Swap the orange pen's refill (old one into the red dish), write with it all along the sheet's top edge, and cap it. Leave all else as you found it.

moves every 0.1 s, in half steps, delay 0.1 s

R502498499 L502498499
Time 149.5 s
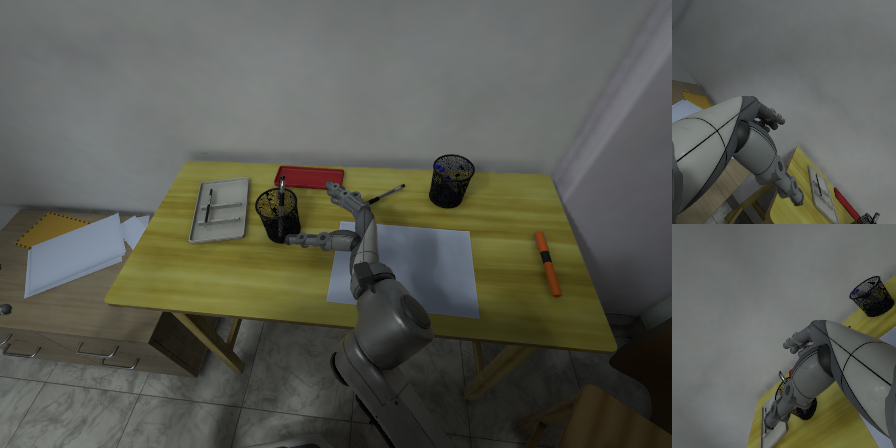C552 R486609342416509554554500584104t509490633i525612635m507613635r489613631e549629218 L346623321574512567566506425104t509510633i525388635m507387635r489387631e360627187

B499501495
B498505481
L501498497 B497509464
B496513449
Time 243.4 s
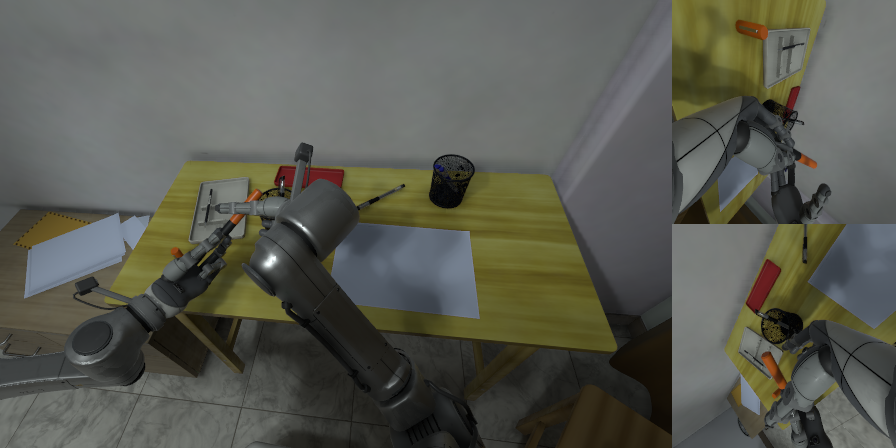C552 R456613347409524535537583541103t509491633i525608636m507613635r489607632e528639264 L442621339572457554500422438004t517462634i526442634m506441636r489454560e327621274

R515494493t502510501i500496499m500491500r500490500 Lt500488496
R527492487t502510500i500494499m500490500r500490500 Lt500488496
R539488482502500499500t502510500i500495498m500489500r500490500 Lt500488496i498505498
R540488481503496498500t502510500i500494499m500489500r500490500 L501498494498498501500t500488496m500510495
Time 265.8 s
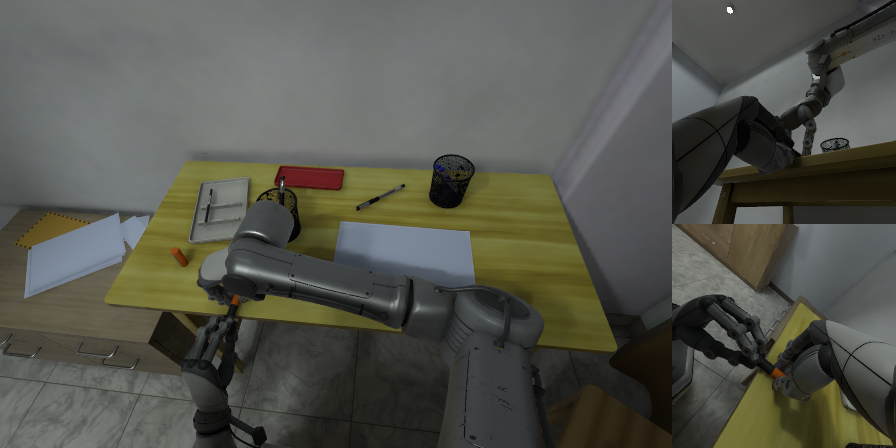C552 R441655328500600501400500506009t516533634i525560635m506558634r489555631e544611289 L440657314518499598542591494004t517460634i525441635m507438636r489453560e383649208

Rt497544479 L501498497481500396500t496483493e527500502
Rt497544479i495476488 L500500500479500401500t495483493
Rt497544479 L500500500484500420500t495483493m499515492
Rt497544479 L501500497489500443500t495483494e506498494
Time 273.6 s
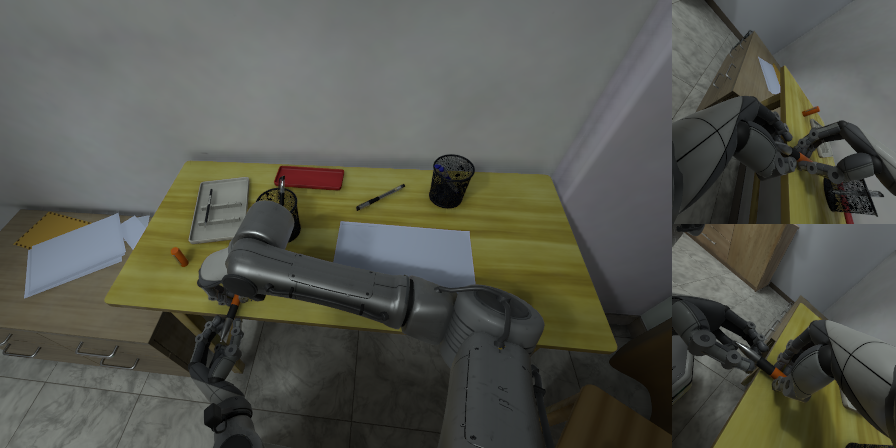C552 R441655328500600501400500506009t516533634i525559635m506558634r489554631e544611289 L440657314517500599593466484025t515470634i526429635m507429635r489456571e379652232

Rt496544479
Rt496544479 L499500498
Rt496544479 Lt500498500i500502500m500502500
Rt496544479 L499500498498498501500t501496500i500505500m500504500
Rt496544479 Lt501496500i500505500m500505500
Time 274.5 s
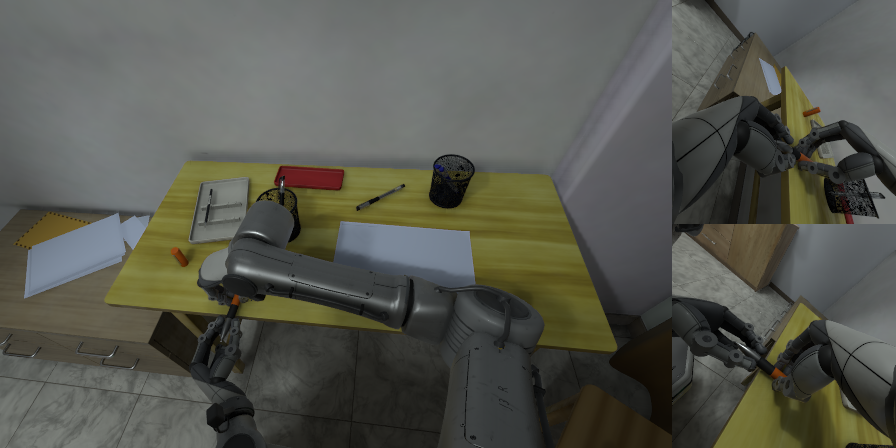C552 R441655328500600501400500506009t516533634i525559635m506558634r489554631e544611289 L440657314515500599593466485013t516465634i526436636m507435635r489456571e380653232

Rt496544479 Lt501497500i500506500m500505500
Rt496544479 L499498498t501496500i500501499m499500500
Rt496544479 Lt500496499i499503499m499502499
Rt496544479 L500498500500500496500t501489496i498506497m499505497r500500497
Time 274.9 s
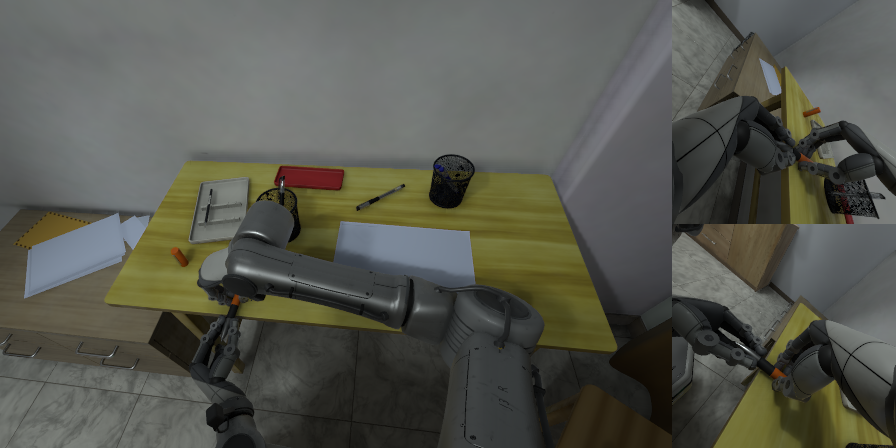C552 R441655328500600501400500506009t516533634i525559635m506558634r489554631e544611289 L440657314515500599593466485007t516463634i526440636m507439636r489456571e380653231

Rt496544479 L500500500497500476500t501483494i498510497m500509496
Rt496544479 L499500498491500453500t501486495i498508497m500508496r500500497
Rt496544479 L499500498488500427500t501487495r500500497
Rt496544479 L499500498485500407500t501485495i498508497r500500497
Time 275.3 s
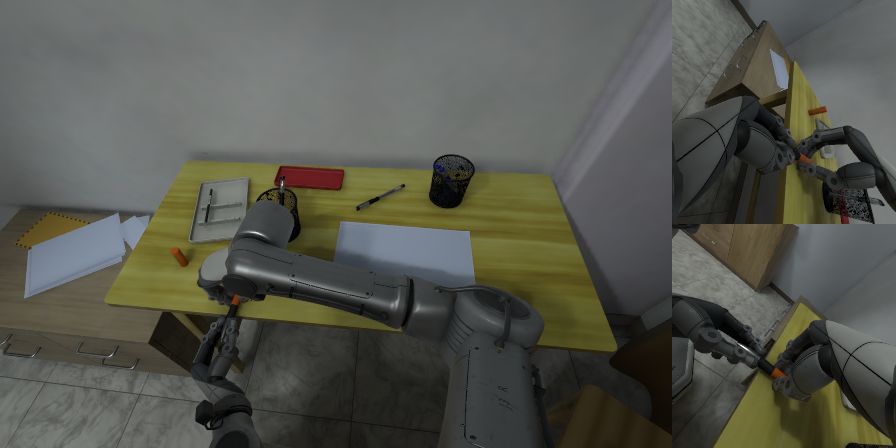C552 R441655328500600501400500506009t516533634i525559635m506558634r489554631e544611289 L440657314515500599585450487005t517461634i526441636m507439635r489456568e380652229

Rt496544479 L498500497484500398500t501484494m499508496r500500497
Rt496544479 L498500497483500397500t501483494r500499497
Rt496544479 L499500498484500398500t501483494r500499497
Rt496544479 L499500498484500398500t501483494r500499497
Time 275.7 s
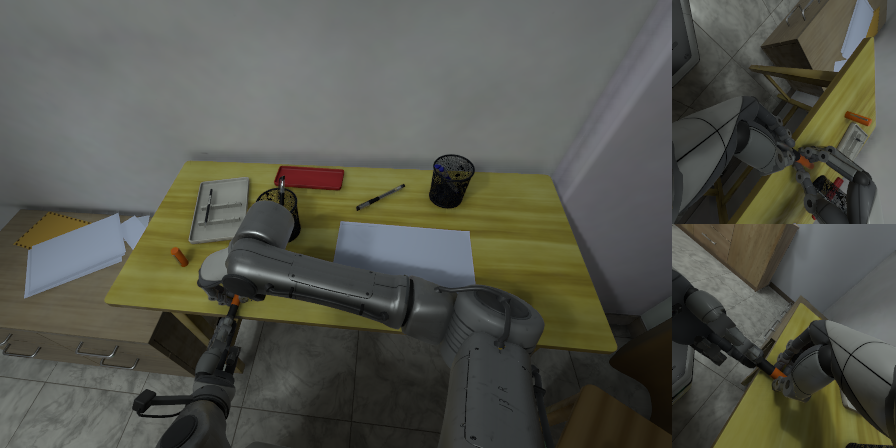C552 R441655328500600501400500506009t516533634i525559635m506558634r489555631e544611289 L440657314515500599530405496005t517462634i526442635m506440635r489456564e374651219

Rt496544479 L498502497484502398500t501483494r500499497
Rt496544479 L498502497484502398500t501483494e433470455
Rt496545479 L499502498484502398500t501483494r500499499
Rt496545479 L499502498486502397500t501483494i498505498
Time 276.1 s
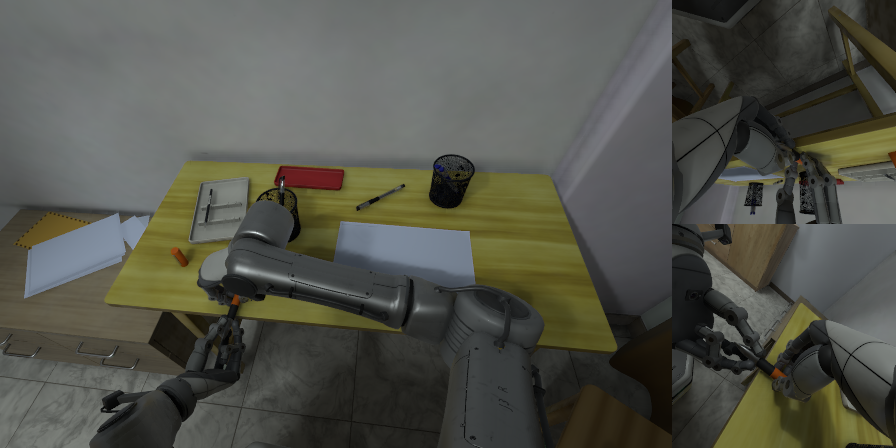C552 R441655328500600501400500506009t516533634i525559635m506558634r489555631e544611289 L439657314515501599456411507004t517462634i526443635m506440635r489454561e361646211

Rt496545479 L498502497486500397500t500483494m500509496
Rt496545479r501492496 L500502496484500398500t500484494
Rt496545479 L501502497486502397500t500484494
Rt496545479 L499502498486500397500t500484494i499506497m500510495
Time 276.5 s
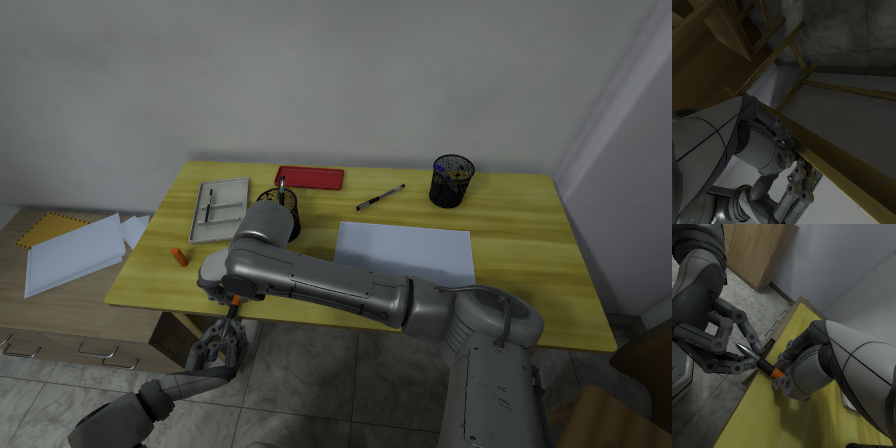C552 R441655327500600501400500506009t516533634i525559635m506558634r489555631e544611289 L440657314515501599407468514004t517461634i525442635m506439635r489454560e357641200

Rt496545479r500493497 L499502498484500398500t500484495e516508502
Rt496545478r500494497 L501502497484500398500t500485495
Rt496545479 L502502499484498398500t499485494i498506498e525518524
Rt496545479 L502500499484498398500t499485494
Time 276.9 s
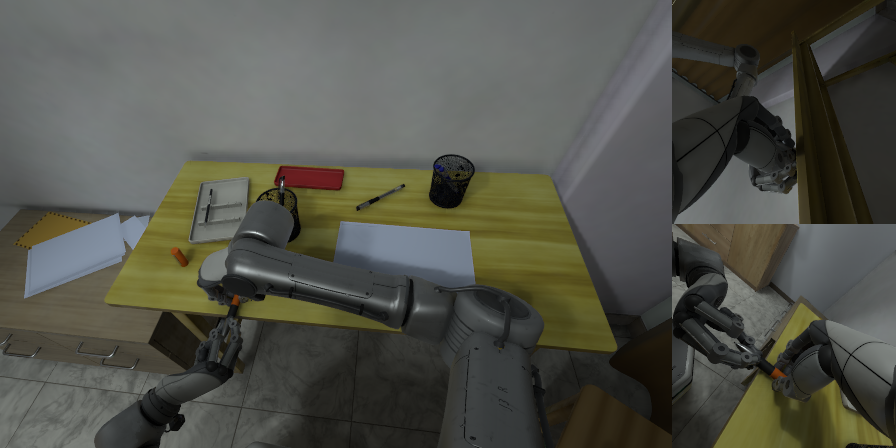C552 R441655327500600501400500506009t516533634i525559635m506558634r490555631e544611289 L440658313516501599411544514004t517461634i526443634m507438636r489454560e360642200

Rt496545479 L502500499484498398500t499485494i499505498m499512494
Rt496545479 L502500499484498398500t499485495i499506498
Rt496545479 L502498499484498398500t499486495
Rt496544479 L501498497484498398500t499485495i498505498
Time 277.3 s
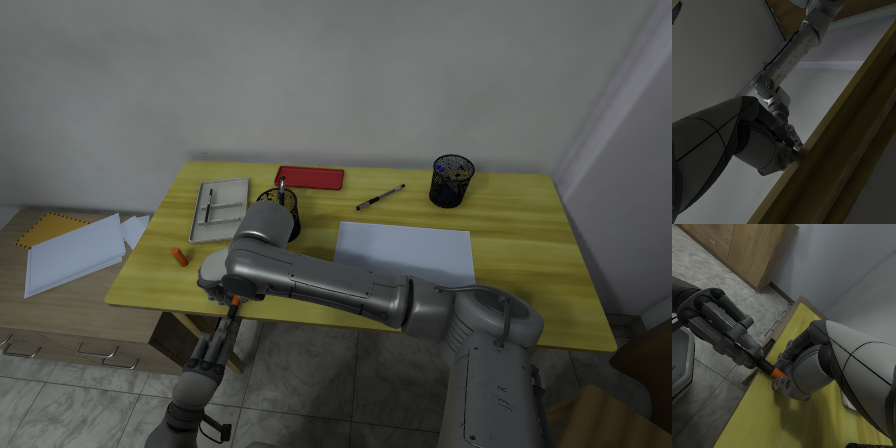C552 R441655328500600501400500506009t516533634i525559635m506558634r490555630e544611289 L440658313516500599467594505004t517460633i526443635m508437636r489454560e369646205

Rt496544479r499495497 L502498499483498399500t499485495i498506498m498514494
Rt496545479 L502498499483498399500t499485495e563506505
Rt496544479 L499498498483498399500t499485495m499514493e542506513
Rt496544479 L499498498483498399500t499485494i498507497
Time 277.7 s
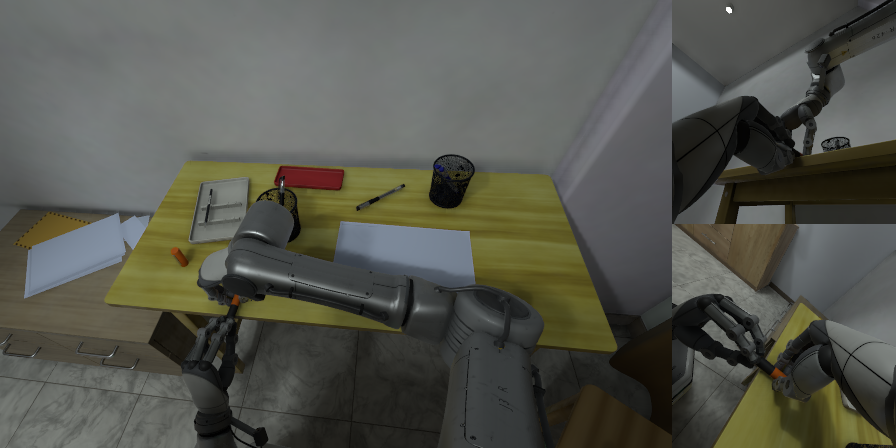C552 R441655327500600501400500506009t516533634i525559635m506558634r489555630e543611289 L440657313516500599541591493004t517460633i526442635m506438636r489454560e384649207

Rt496544478 L499498498482498398500t499484494e541498493
Rt496544478 L499500498482500398500t499484495i499507498e522500500
Rt496544478i495475487 L499500498483500399500t499484494i499506498
Rt496544478 L499500498483500399500t499484495e505498497
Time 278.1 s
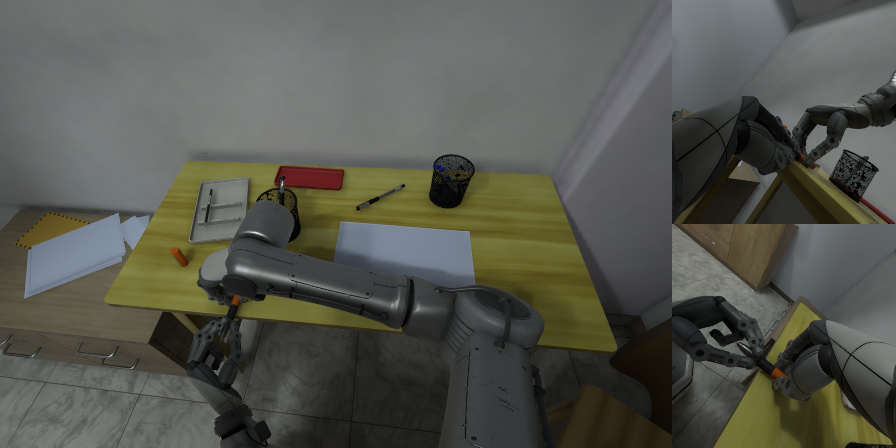C552 R441655328500600501400500506009t516533634i525559635m506558634r489555630e543611289 L440657313516500599592536486004t517460634i526442635m508438636r489454560e390649207

Rt496544478 L499500498483500399500t499484494e489500502
Rt496544478 L497500499483500397500t499484494e473504510
Rt496544478 L497500499483500397500t499484494e466504510
Rt496544478 L499500498483502404500t499483494e454504518
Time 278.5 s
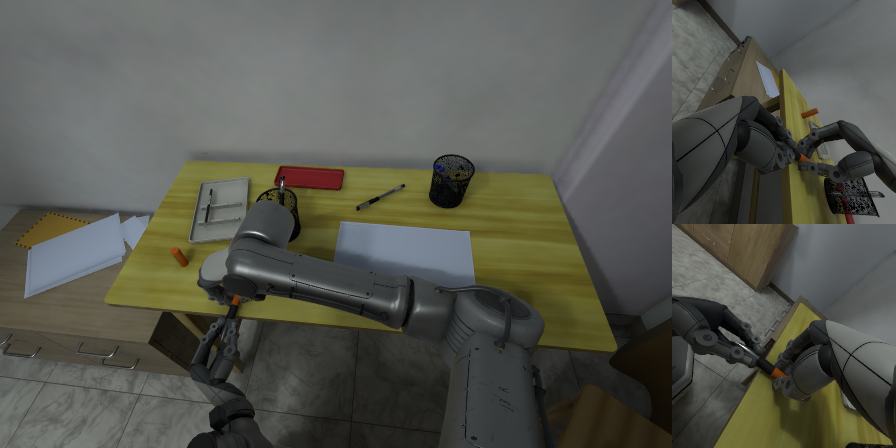C552 R441655327500600501400500506009t516533634i525559635m506558634r489555630e544611289 L440657313515499599591460486004t517461634i526443635m507440635r489454560e389649207

Rt496544478 L499500498486502423500t499483494m499511495e450504522
Rt496544478 L499500498490502444500t499483494
Rt496544478 L499500498496502472500t499483494
Rt496544478 L499500498499500491500t499483494
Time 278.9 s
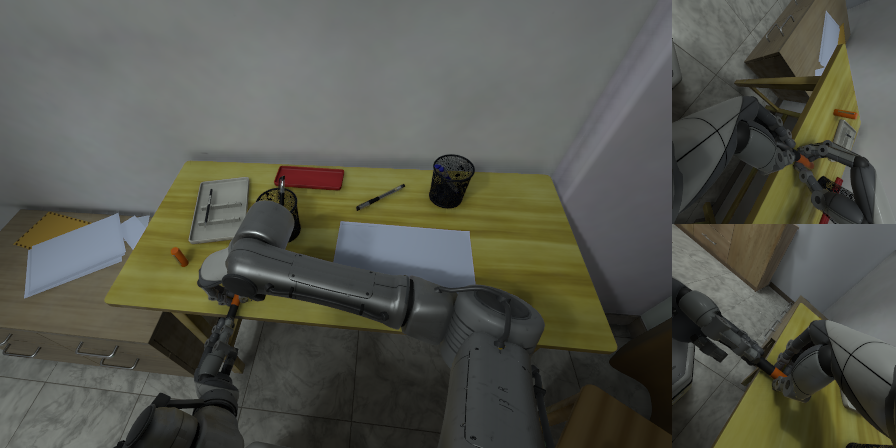C552 R441655327500600501400500506009t516533634i525559635m506558634r489555630e544611289 L439657313515500599553415492004t517461634i526443635m508440635r489454560e381649210

Rt496544478 Lt499483494
Rt496544478r501496498 Lt499483494
Rt508541481r500511502 Lt499483494i498505498
Rr500510501 Lt499483494
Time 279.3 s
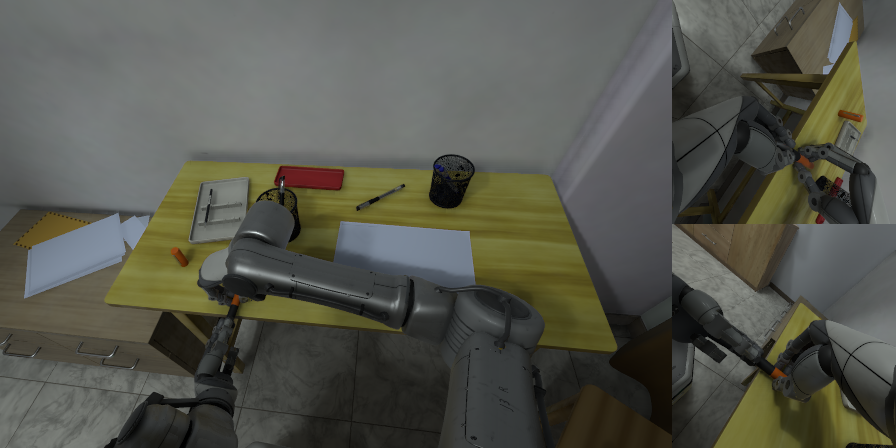C552 R441655327500600501400500506009t516533634i525559635m506558634r489555630e544611289 L439657313515500599549413492004t517461634i526443635m508439635r489454560e380649210

Rr499509500 Lt499483494
Rm499487493r499509501 Lt499482493
Rr500505501 Lt499482493
Rr500502501 Lt499482493
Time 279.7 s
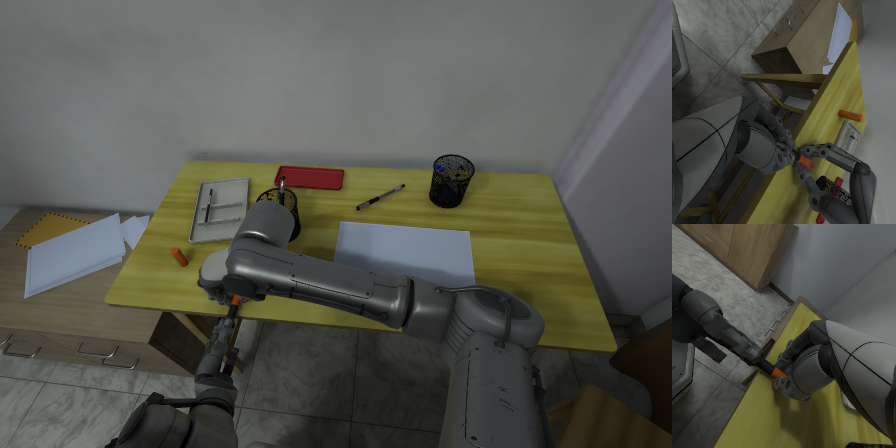C552 R441655327500600501400500506009t516533634i525559635m506558634r488567631e544611289 L440657313515500599549413492004t517461634i526443635m508440635r489454560e380649210

Rt508541482 Lt499482494
Lt499482494
Lt499482494m498512494
Lt499482494
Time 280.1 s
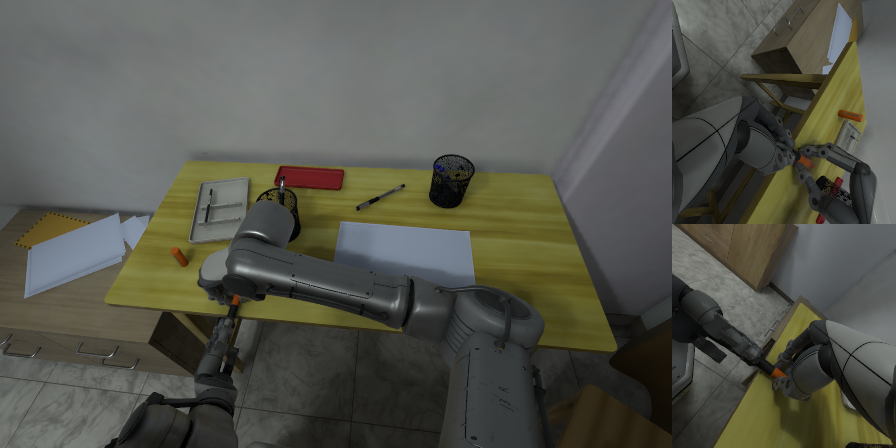C552 R441655327500600501400500506009t516533634i525559635m505558634r489569632e544611289 L440657313515500599549413492004t517461634i526443635m508440635r489454560e380649210

Lt499482493
Lt499482493
Lt499482493
Lt499487496i499503499m500508496
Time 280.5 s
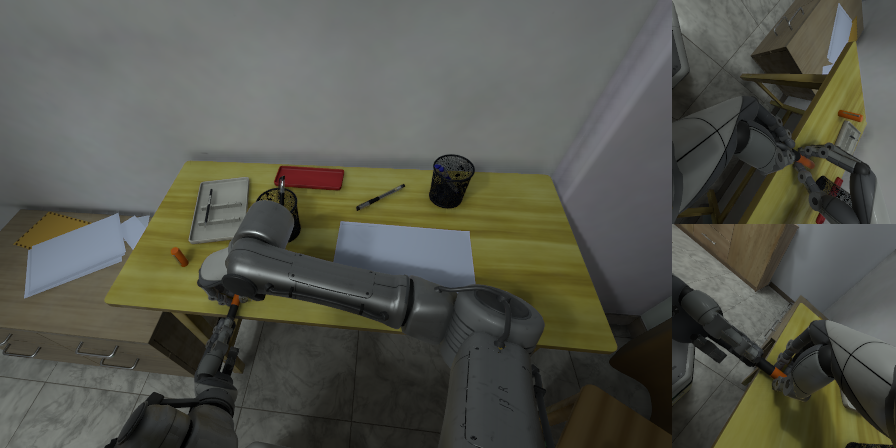C552 R441655327500600501400500506009t516533635i525559635m505558634r489569632e544611289 L439657313515500599549413492003t517461634i526443635m506440635r489454560e380649210

Lt500496499i500501500m500502499
Lt500501500i500499500m500499500
hold
Li500499500m500499500
Lt500500499i500498500
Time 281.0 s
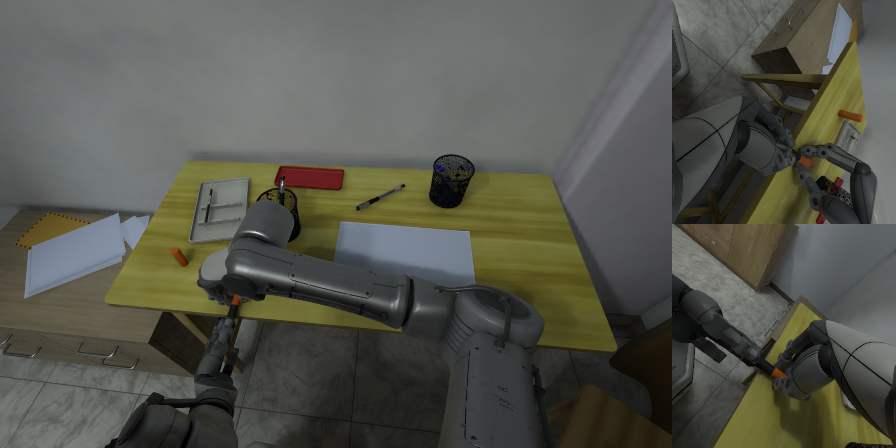C552 R441655327500600501400500506009t516533635i525559635m505558634r489569632e544611289 L439657313515500599549413492007t516464634i526442635m506439636r489454560e380649210

Lt500502500i500496500m500497500
Lt499506500i500490500m500491500r500501504
Lt498511500i500488500m500488499r500501506
Lt499508500i500490500m500491500r500501506
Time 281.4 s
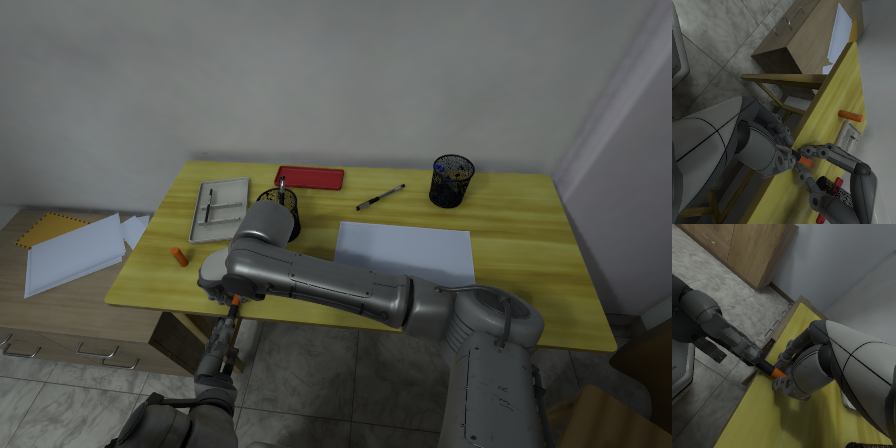C552 R441655327500600501400500506009t516533635i525559635m505558634r489569632e544611289 L439657313515500599549413492018t516468634i526434635m506432635r489455563e380649210

Lt500503500m500496500r500501506
Lt500499500r500502505
Li500499500
hold
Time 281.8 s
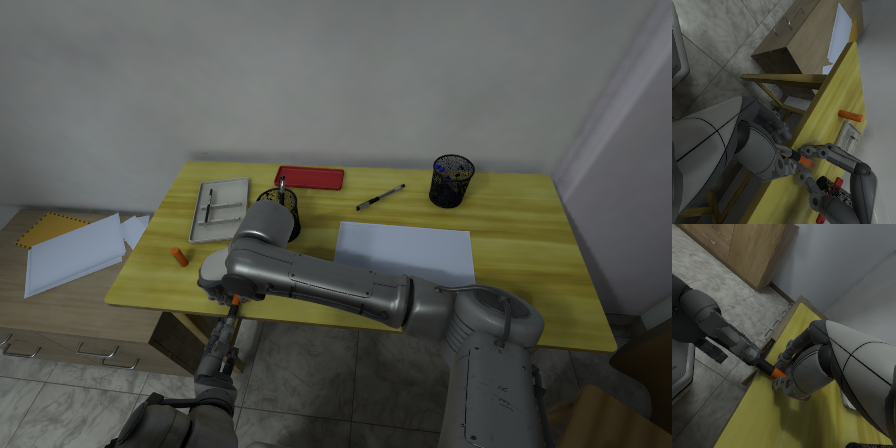C552 R441655327500600501400500506009t516533635i525559635m505558634r489569632e544611289 L439657313515500599549413492030t515473634i526427635m507426635r489457570e380649210

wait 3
L499500491
L496500483
L495498470
L494498461
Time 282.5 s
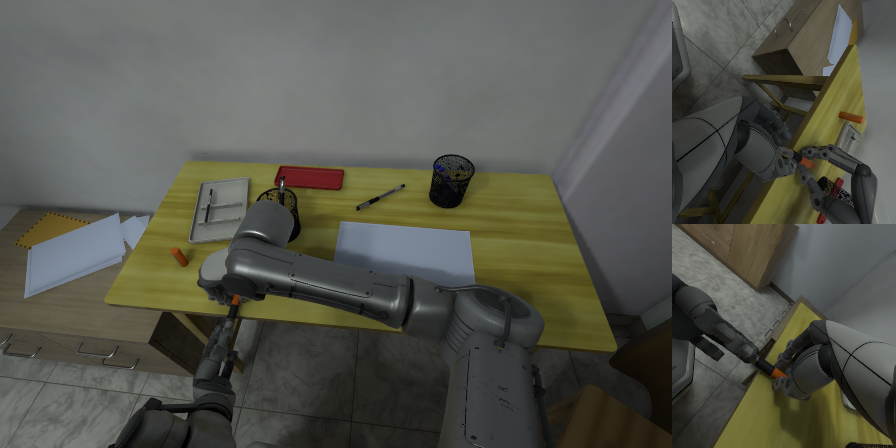C552 R441655327500600500400500506009t516533635i525559635m505558634r489569632e544611289 L439657311515500599549413492030t515473634i526427635m507426635r489457571e380649208

L492500455
L493500459
L494500468
L497498481500500504500
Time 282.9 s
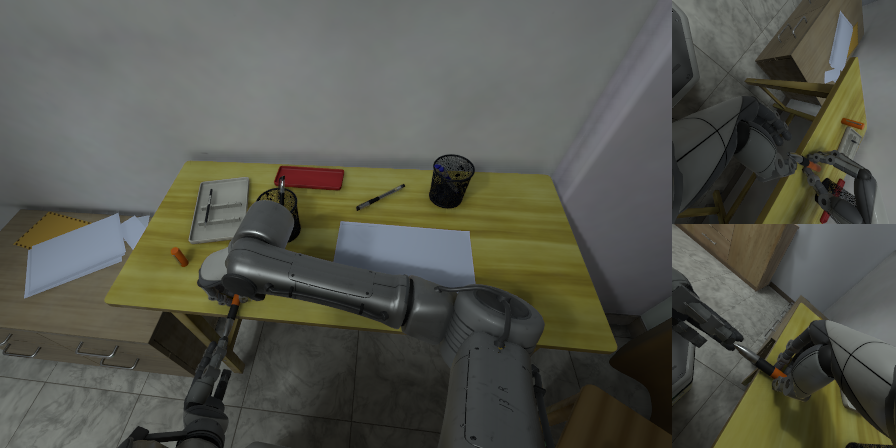C552 R441655327500600501400500506009t516533635i525559635m505558634r488569632e544611289 L438657302515500599549413492030t515473634i526427635m507426635r489457571e377646201

R501502497 L499498491502500522500e506502501
R502494499 L501500497508500545500
R500482500 L502500499512500571500
R499466498 L501498497515500590500
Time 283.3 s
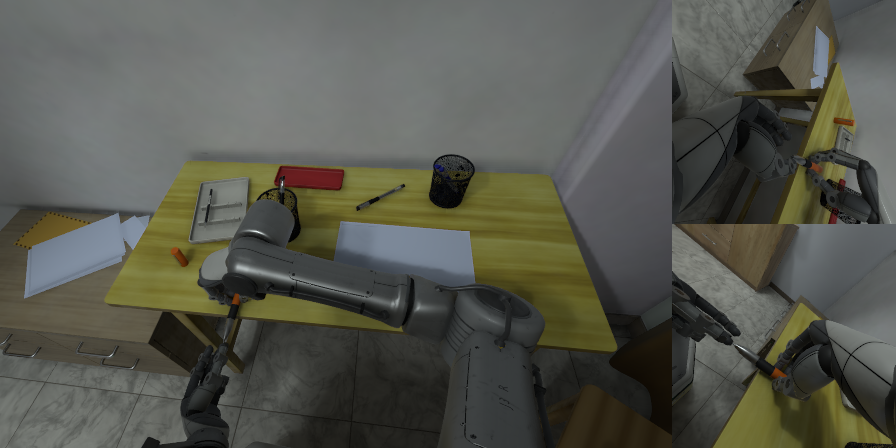C552 R441655328500600500400500506009t516533635i525559635m505559634r488569632e544611289 L437657301516500599568428489030t515473634i526427635m507426635r489457571e378646200

R500456496 L501498497515500597500
R499454498 L501500497516500599500e512510526
R498454501 L502500499516500599500
R501456502498504501500 L500500500516498599500
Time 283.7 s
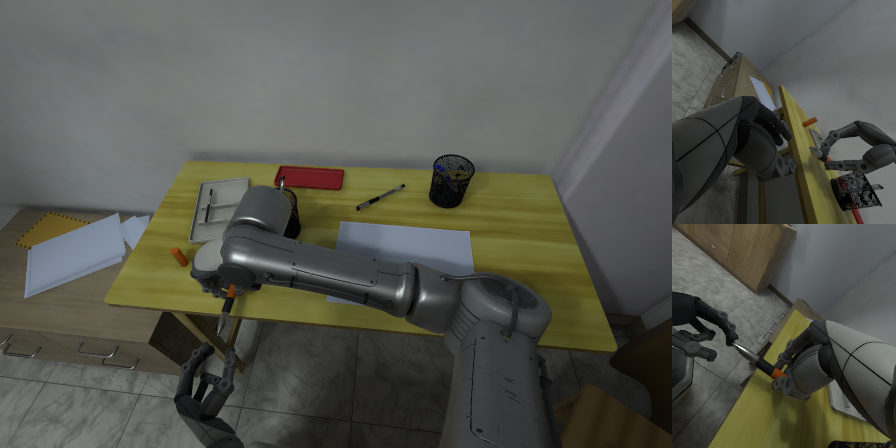C552 R441646327500600501400500506009t516533635i525559635m505559634r488569632e545607292 L438657300516501599598493484030t515473634i526427635m507426635r489457571e382647203

R502460506500508504500 L499500498518500598500e482506524
R504468509501514509500 L499500498518500598500
R507476515503522515500 L497500499516500599500
R509482518502528518500 L497500499515500597500e450498518
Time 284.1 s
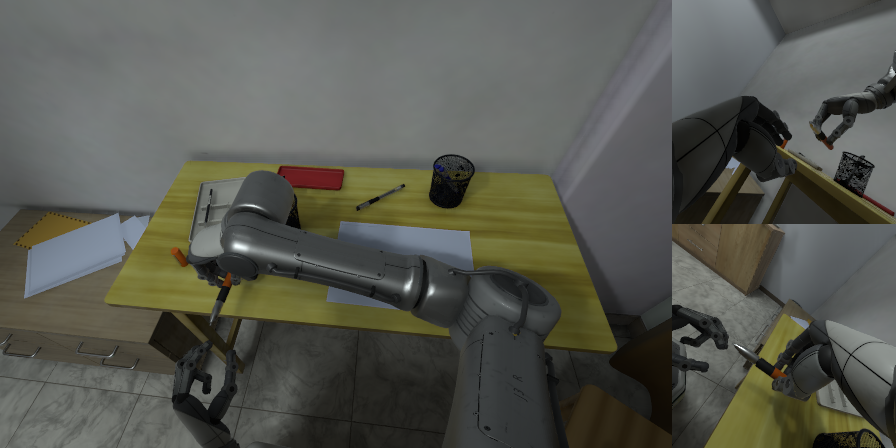C552 R441638329495600501401495514009t516533635i525559635m505559634r488569632e546605292 L438657300515500599577563488030t515473634i526427635m507426635r489457571e378648208

R511486521503532519500 L499502498515500597500
R512486523501534521500 L497502499518502598500
R517484522501534521500 L497502499516502599500
R519486521501532521500 L497500499516502599500e425478498
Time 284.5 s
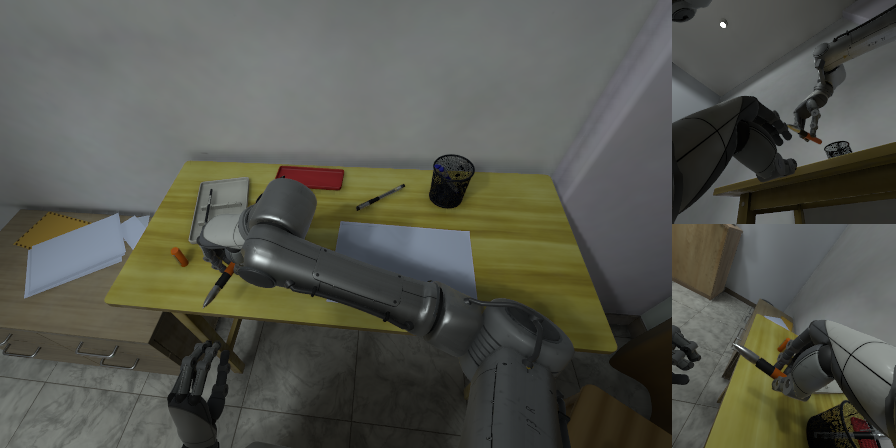C552 R444635335481598505409481537009t516533635i525559635m505559634r488569632e550612284 L438657300515500599514599498030t515473634i526427635m507426635r489457571e367647209

R520486520504532521500 L499500498515502597500
R520486520502532522500 L497500499515502597500
R523484521502532522500 L496500498515502597500
R526486522501532521500 L496498498515502597500e457466459
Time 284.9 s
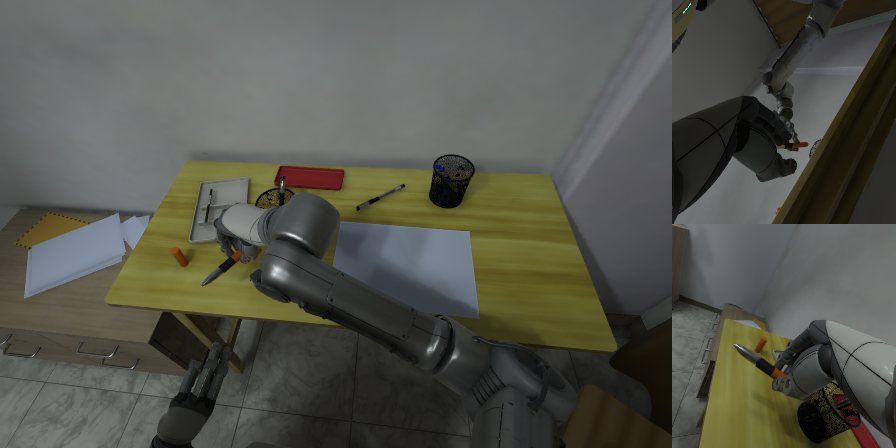C552 R447632340467594512425466557009t516533635i525559635m505559634r488569632e551622274 L438658301515500599444583508030t515473634i526427635m507426635r489457571e353641206

R527486520501534521500 L499498498514502600500
R529486519502534522500 L499498498514502600500
R532486517502532522500 L499496498515500597500
R534486516502532522500 L499496498515500597500
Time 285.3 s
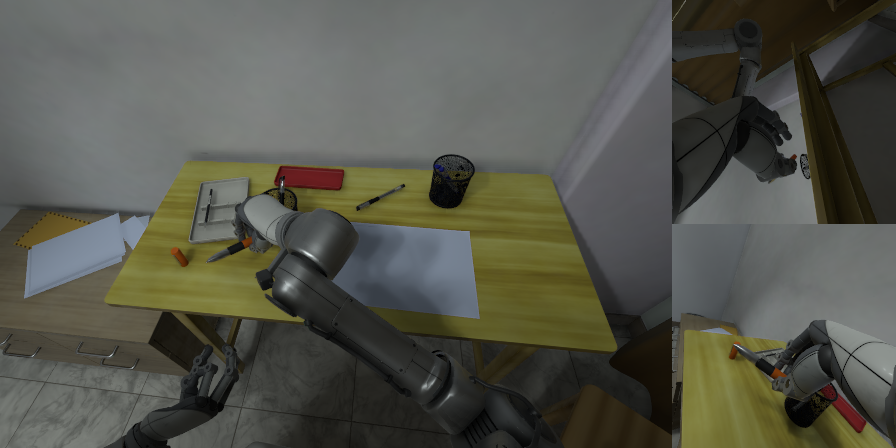C552 R453628345457587522447456573009t516533635i525559635m505559634r488569632e547631263 L438658300516500599404522515030t515473634i526427635m507426635r489457571e349635195

R537488517502532522500 L497498499513500598500
R539488516502532522500 L497498499513500598500e583498451
R540488515502532522500 L499498498515498597500
R542488513503532519500 L499500498513498594500e584508479
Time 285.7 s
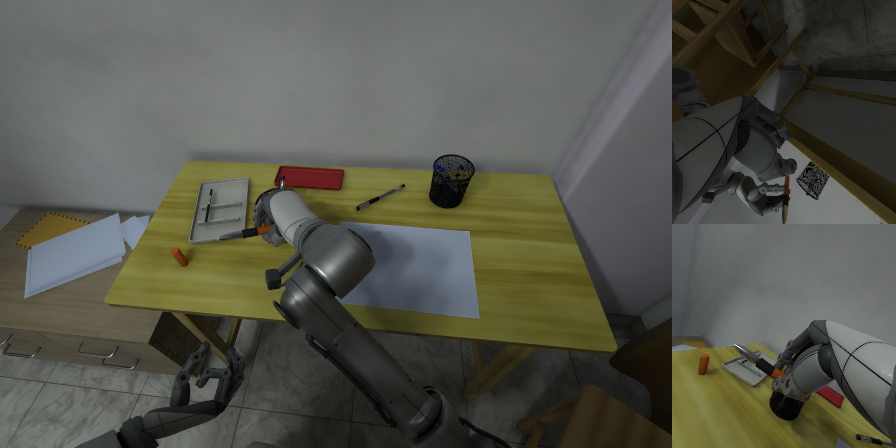C552 R461625349449579534474448581009t516533635i525559635m505559634r488569632e540640251 L437657300516499599415450514030t515473634i526427635m507426635r489457571e362633182

R544490512504532521500 L500498500510498575500e545514504
R543490511504534521500 L500496500507500552500e513516520
R544492510504534521500e436526453 L502494503507502526500e491514523
R548490507506534520500e457518459 L505490508510504508500e477512527
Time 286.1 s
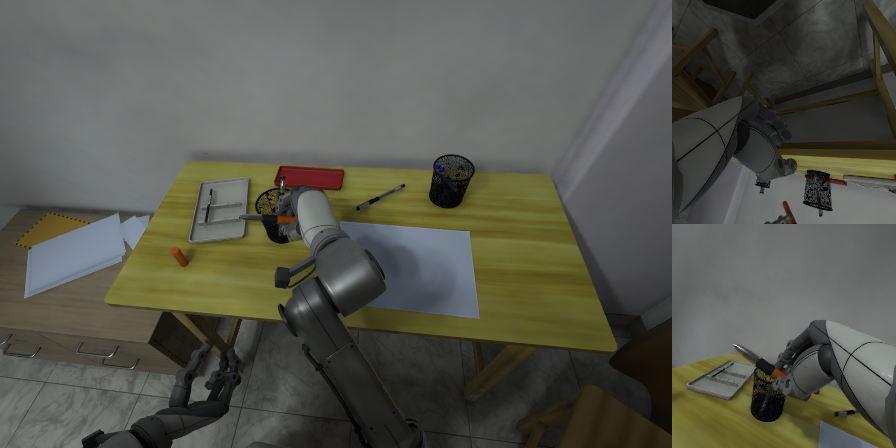C552 R471623353447570548503445583009t516533635i525559635m505559634r488569632e528647240 L437657301516500599450414508030t515473634i526427635m506426635r489457571e373636181

R551492505507534519500e472512463 L513480516515510497500e463512535
R547494503506530517500e476510470 L515476519518512495500e465512534
R525496503504518509500e482506483 L509484511512508497500e480506520
R504496500502506503500 L504494502e493502507
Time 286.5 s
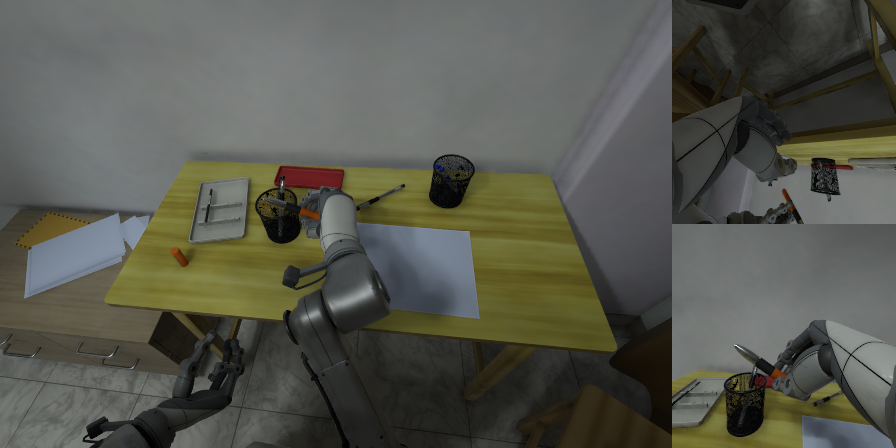C552 R482622355451561562528444577009t516533635i525559635m505559634r488569632e522650232 L440653304522489597450414502030t515473634i526427635m506426635r489457571e367638188

Le498500501
hold
R506498498501504502500 L501496502504502500500
R528496499503516508500e489504486 L510482512515512497500
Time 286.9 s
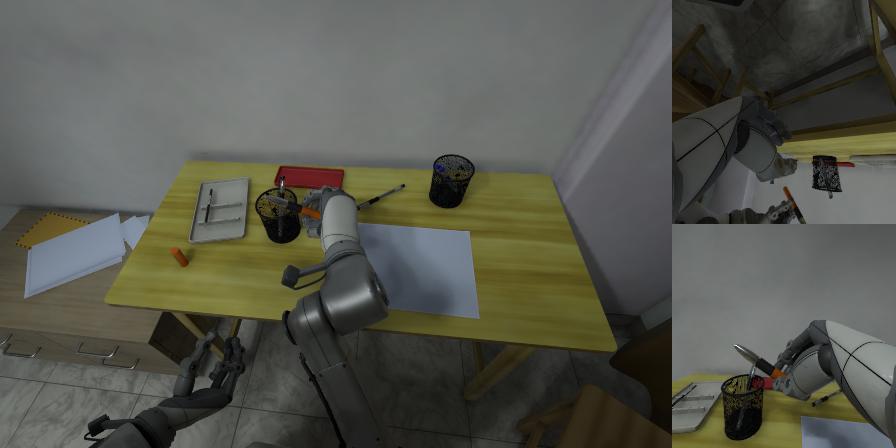C552 R482621355451560563530443577009t516533635i525559635m505559634r488569632e520651231 L440652304523488597449414502030t515473634i526427635m506426635r489457571e366639189

R547494499506526513500e480506477 L520466523526520495500
R548494497507528515500e471508473 L522460526530522495500
R543498496508526512500e466506477 L522458524530524495500
R533496496505520508500e476504485 L523458521529524498500
